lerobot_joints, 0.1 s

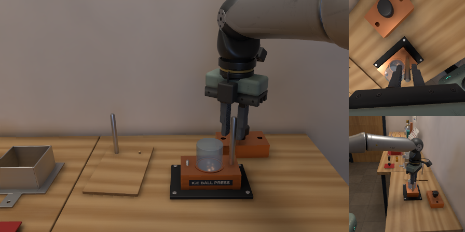R joints -37 22 -19 78 7 82 52, 531 206 125, 0 0 -100, -57 -82 0, 22. Torso joints 272. Base. Camera -30 305 409, 91 3 -40, 3 -100 -2
{"j1.pos": -36.6, "j2.pos": 21.8, "j3.pos": -19.4, "j4.pos": 77.5, "j5.pos": 7.2, "j6.pos": 82.0, "j7.pos": 52.3, "grip.pos": 20, "t1.pos": 271.7, "forward.pos": 0.0, "left.pos": 0.0, "turn_left.pos": 0.0}

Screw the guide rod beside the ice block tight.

{"j1.pos": -33.1, "j2.pos": 21.4, "j3.pos": -14.5, "j4.pos": 77.5, "j5.pos": 5.3, "j6.pos": 81.9, "j7.pos": 26.7, "grip.pos": 20, "t1.pos": 271.7, "forward.pos": -0.1, "left.pos": 0.0, "turn_left.pos": 0.0}
